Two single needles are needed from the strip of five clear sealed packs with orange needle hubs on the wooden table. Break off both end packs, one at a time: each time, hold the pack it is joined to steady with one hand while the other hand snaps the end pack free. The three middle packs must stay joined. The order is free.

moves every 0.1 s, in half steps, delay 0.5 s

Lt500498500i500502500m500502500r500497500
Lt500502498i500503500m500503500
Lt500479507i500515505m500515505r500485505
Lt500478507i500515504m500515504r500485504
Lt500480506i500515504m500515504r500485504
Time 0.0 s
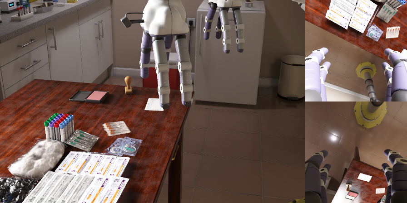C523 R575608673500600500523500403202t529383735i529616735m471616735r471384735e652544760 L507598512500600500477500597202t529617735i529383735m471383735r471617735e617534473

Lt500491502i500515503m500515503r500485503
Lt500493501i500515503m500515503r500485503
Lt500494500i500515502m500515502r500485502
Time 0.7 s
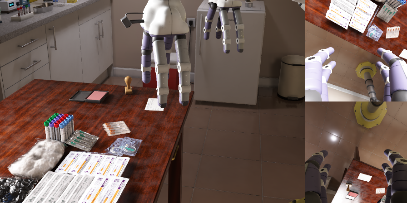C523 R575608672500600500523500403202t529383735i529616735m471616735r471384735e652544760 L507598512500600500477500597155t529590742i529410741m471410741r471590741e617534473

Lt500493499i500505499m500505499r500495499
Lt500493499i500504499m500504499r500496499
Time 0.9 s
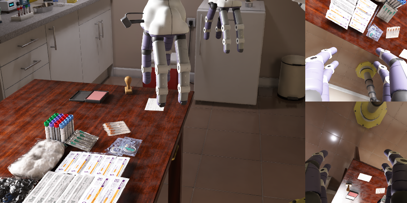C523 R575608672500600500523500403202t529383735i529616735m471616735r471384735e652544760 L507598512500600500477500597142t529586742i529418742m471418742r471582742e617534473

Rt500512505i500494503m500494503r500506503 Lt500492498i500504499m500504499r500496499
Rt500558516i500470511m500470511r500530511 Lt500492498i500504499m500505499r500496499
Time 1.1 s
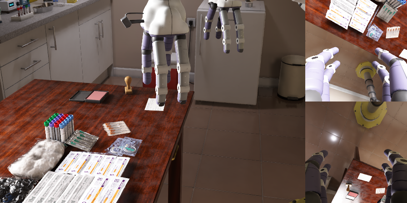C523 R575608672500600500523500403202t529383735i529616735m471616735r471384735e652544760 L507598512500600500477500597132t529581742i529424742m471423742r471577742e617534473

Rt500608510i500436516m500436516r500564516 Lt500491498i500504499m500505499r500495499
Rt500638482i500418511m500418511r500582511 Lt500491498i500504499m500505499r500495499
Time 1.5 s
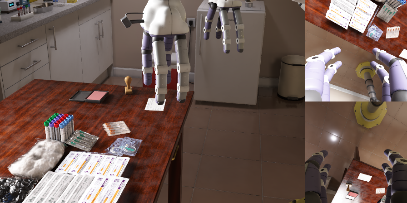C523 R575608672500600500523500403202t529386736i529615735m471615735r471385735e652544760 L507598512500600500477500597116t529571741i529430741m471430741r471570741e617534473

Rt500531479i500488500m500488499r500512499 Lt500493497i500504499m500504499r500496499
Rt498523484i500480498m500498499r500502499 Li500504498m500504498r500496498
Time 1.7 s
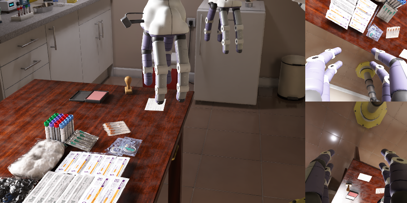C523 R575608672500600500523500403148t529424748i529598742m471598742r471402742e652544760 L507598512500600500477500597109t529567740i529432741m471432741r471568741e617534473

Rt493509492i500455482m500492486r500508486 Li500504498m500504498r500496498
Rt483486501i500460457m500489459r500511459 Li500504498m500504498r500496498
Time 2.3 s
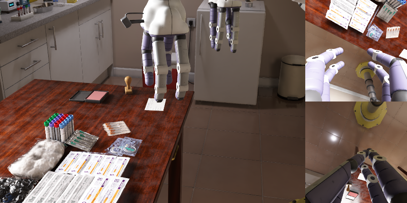C523 R575608672500600500523500403000t528533732i529548751m471515746r471485746e652544760 L507598512500600500477500597086t529552735i529441738m471441738r471559738e617534473

Ri500504497
Rt497497501i500501498m500502496r500498496
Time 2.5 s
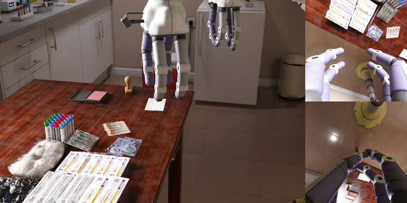C523 R575608672500600500523500403000t511519732i529527719m471511709r471489709e652544760 L507598512500600500477500597083t529552735i529443736m471444736r471556736e617534473

R499502502499484504500t499498502m500501498r500499498 L493504512500508500500
R496506505500458510500i500499499 L480510532500520500500
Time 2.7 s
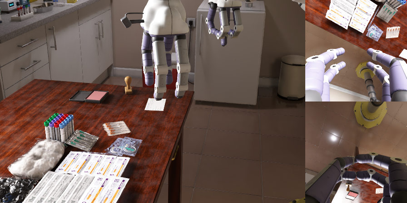C523 R575608672500600500523500403000t504504733i529514681m471514682r471487682e652544760 L507598512500600500477500597080t529552735i529446735m471446735r471554735e617534473

R495508509499442514500t500501500 L471514546500528500500
R494510511498436516500i500499499 L469516549500530500500
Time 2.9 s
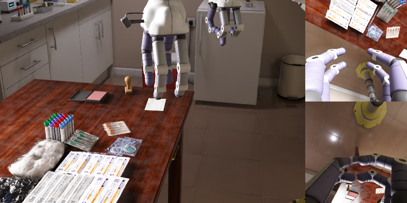C523 R575608672500600500523500403000t501498733i529520676m471517675r471483675e652544760 L507598512500600500477500597078t529552735i529448735m471448735r471552735e617534473

R494508511496438515500 L470516548500530500500
R495510509496438515500t500502500i500499499 L470516548500530500500
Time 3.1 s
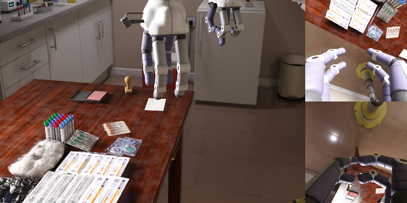C523 R575608672499600500528500404000t500498734i529519675m471518674r471482674e652544761 L507598513500600500479500598078t529552735i529448735m471448734r471552734e616534473

R494510511498438516500 L469518549502530501500
R494510511498438516500 L470518548502528501500
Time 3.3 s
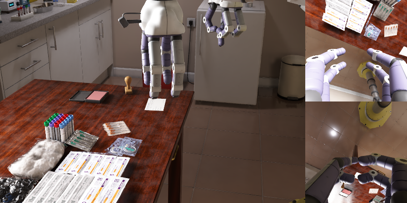C523 R574609673496600500542502409000t500497735i529519674m471518673r471482673e652545762 L504599516500600500486500599078t529552735i529448735m471448734r471552734e614535474

R495510509498438516500 L471518546502528501500
R494512511500442516500 L471520546502528501500
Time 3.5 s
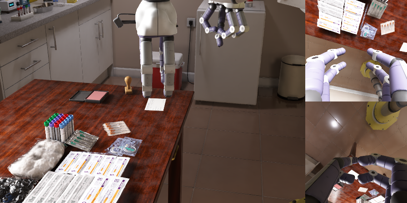C523 R574610674490599497562504422000t500499734i529519674m471518673r471482673e653548767 L501601521501600500498500600078t529552735i529448735m471448734r471552734e609535476

R494512508505440519500 L471522546502530501500
R494510508508440522500 L471522546502528504500
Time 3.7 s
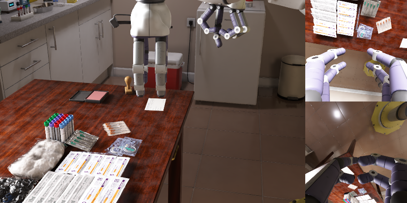C523 R572611675485599493582508443000t500500734i529518673m471518673r471482673e653553775 L497603528501600499512501599078t529552735i529448735m471448734r471552734e603536480

R495514509509442525500 L471522546502528504500
R495514509509442525500 L472522545502528501500
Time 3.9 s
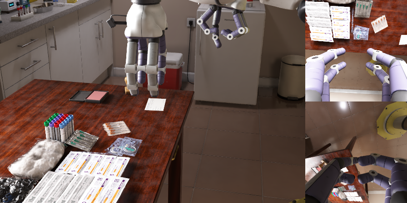C523 R572612676481597488592514463000t500500734i529518673m471518673r471482673e654558780 L494605533501600499522501597078t529552735i529448735m471448734r471552734e599536483

R494514511509444525500 L472522545502528501500
R494516511510444523500 L472526545502528501500
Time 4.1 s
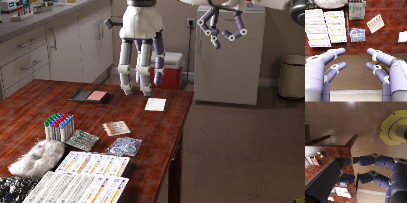C523 R571613677477596485597521485000t500500734i529518673m471518673r471482673e654562784 L491607538501600499533500594078t529552735i529448735m471448734r471552734e595536486

R495516509510442523500 L472526545502528501500
R493516509509442525500 L471526546502526501500
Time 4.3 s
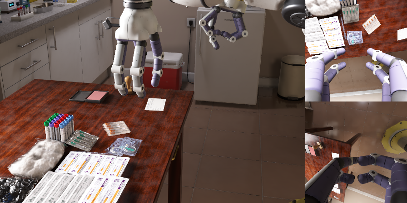C523 R570615677472595483595529508000t500500734i529518673m471518673r471482673e655565788 L488610543500600499543500590078t529552735i529448735m471448734r471552734e591537488

R493516509511442524500 L472526545502526501500
R494516511516446525500 L472528542500526503500
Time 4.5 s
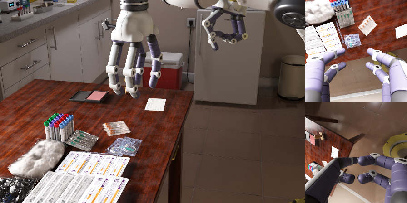C523 R569615678469593481590535524000t500500734i529518673m471518673r471482673e656567790 L486612546501600499550500586078t529552735i529448735m471448734r471552734e589537490

R494516508519446528500 L471528543500528503500
R494516508520448529500 L471528546502526501500
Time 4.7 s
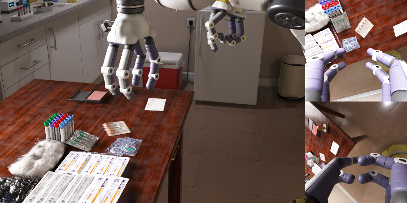C523 R569618679465590476576543549000t500500734i529518673m471518673r471482673e658574795 L482615552501600499562500579078t529552735i529448735m471448734r471552734e584538495

R494518508522448527500 L469528549502526501500
R494518508522448527500e515522522 L466530552502526501500
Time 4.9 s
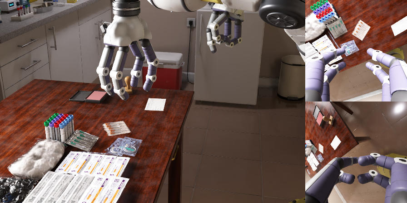C523 R568619679462589473564546562000t500500734i529518673m471518673r471482673e658577798 L480617556501600499567500574078t529552735i529448735m471448734r471552734e582538497

R493518509520448529500 L466532552500526503500
R493518512520446529500 L469530549502526504500
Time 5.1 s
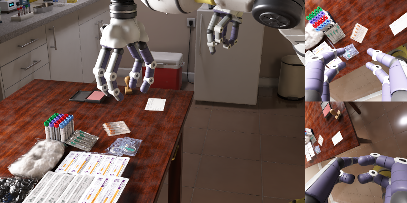C523 R567620680460587471545546576000t500500734i529518673m471518673r471482673e660581801 L477620560501600499575500567078t529552735i529448735m471448734r471552734e578539500

R494520511523446529500 L477532538503526502500
R493518509525448527500 L484532523502524501500
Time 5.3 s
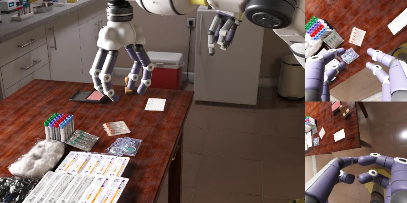C523 R566622681456584469519542589000t500500734i529518673m471518673r471482673e661585804 L473624567501600499582500557078t529552735i529448735m471448734r471552734e573540506

R493520505526450525500 L490532513500516503500
R494520508529450525500 L496532505
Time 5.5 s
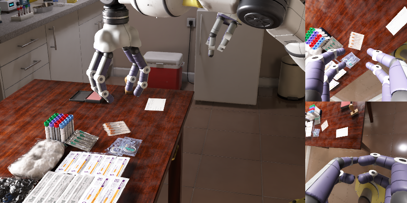C523 R565624682454583468502537593000t500500734i529518673m471518673r471482673e662586805 L470626571501600499586499551078t529552735i529448735m471448734r471552734e571540509

R493520509530450524500 L500534500502502501500
R491520508531450522500 L501536498
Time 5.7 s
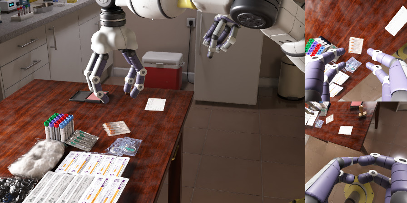C523 R565626683452581465479528594000t500500734i529518673m471518673r471482673e664590808 L467630576501600500591500541078t529552735i529448735m471448734r471552734e567542514

R491522508530452524500 L500536500
R492520507531450525500 L501538498
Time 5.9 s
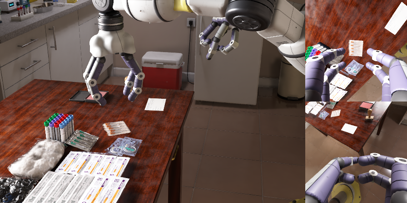C523 R563628684451579463454513588000t500500734i529518673m471518673r471482673e666594810 L465634579501600499595500533078t529552735i529448735m471448734r471552734e564544516

R494520508531450525500 L500538500
R492520507533450523500e503498502 L500538500
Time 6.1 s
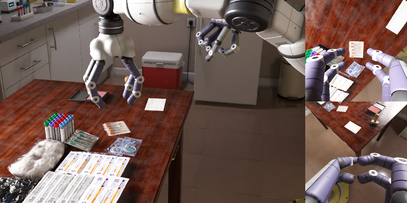C523 R563630684451579463441502581000t500500734i529518673m471518673r471482673e666595811 L465637579500600499595500532078t529552735i529448735m471448734r471552734e564544516

R495518506524464519500 L500530500
R498508503511484509500
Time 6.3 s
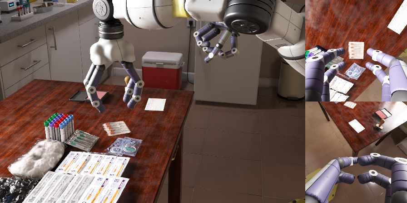C523 R562633685451579462425484564000t500500734i529518673m471518673r471482673e667597812 L465642579500600500595500532078t529552735i529448735m471448734r471552734e563546515

R500502500502498501500
R500498500
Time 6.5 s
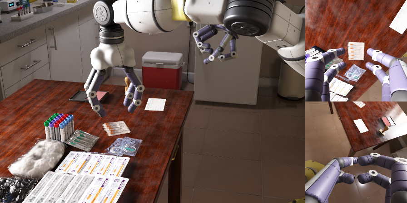C523 R561635686451579462417470546000t500500734i529518673m471518673r471482673e667598812 L465646579500600500595500532078t529552735i529448735m471448734r471552734e563547514

L501500498
L501516498
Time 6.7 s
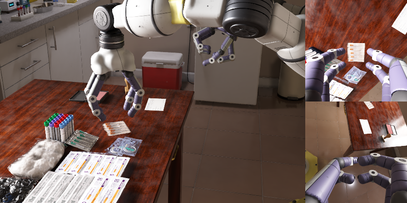C523 R560637687451579463413460529000t500500734i529518673m471518673r471482673e667597812 L465649579500600500595500532078t529552735i529448735m471448734r471552734e562549514

L502536497
L502546494
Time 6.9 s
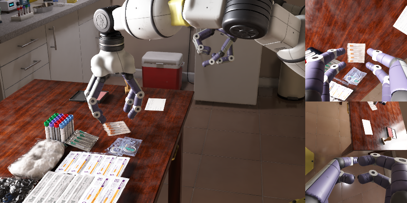C523 R560637687451579463413459528000t500500734i529518673m471518673r471482673e668598813 L465650579500600500595500532078t529552735i529448735m471448734r471552734e562549514

L501540496
L501528498
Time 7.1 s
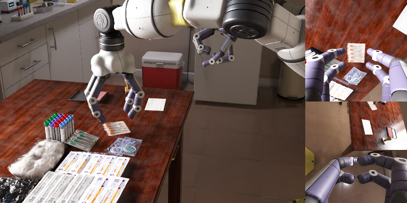C523 R560637687451579463413459528000t500500734i529518673m471518673r471482673e667598813 L465649579500600500595500532078t529552735i529448735m471448734r471552734e562549514

L502522501
L500518500
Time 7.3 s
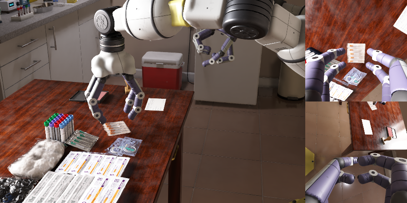C523 R560637687451579463413459528000t500500734i529518673m471518673r471482673e667598813 L465653578500600500595500532078t529552735i529448735m471448734r471552734e562550513

L500514500
Lr500499500
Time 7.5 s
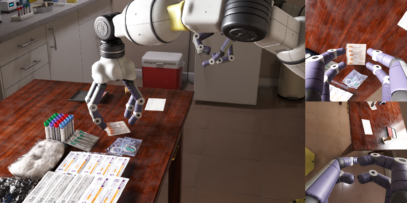C523 R560637687451579463413459528000t500500734i529518673m471518673r471482673e667598813 L465657578500600500595500532078t529552735i529448735m471448734r471552734e561551513

Lr500499501
Li500500501m500501501
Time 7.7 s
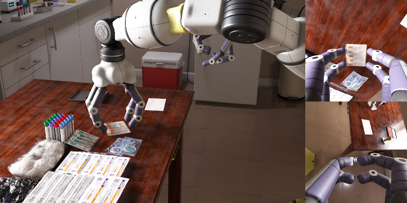C523 R560637687451579463413459528000t500500734i529518673m471518673r471482673e667598813 L466659578500600500595500532078t529552735i529448735m471448734r471552734e561552513

L500510497
Lt500499500i500501500m500501500r500499500
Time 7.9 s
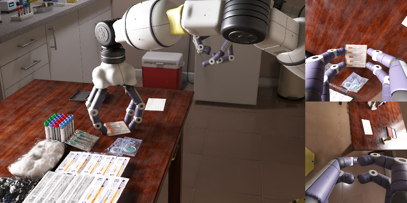C523 R560637687451579463413459528000t500500734i529518673m471518673r471482673e667597813 L466660578500600500595500532078t529552735i529448734m471448734r471552734e561552513

L501510498t500489500i500511500m500511500r500489500
L500506500t500497499i500505499m500505499r500495499
L500504500t500495498i500510498m500510498r500490498
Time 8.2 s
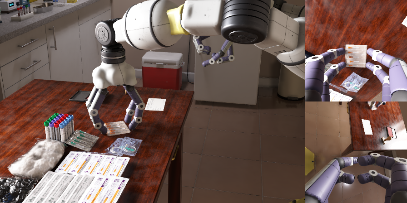C523 R560637687451579463413459528000t500500734i529518673m471518673r471482673e667598813 L466660578500600500595500532078t529552735i529448734m471448734r471552734e561552513

Lt500493499i500512498m500512498r500487498
L501502498t500492499m500511498
hold
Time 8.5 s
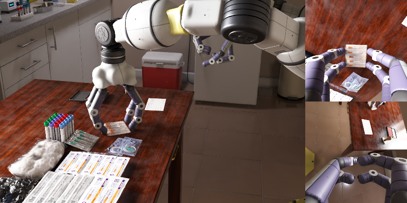C523 R560637687451579463413459528000t500500734i529518673m471518673r471482673e668598813 L465660578500600500595500532077t529551735i529449735m471449735r471552735e561552513

hold
hold
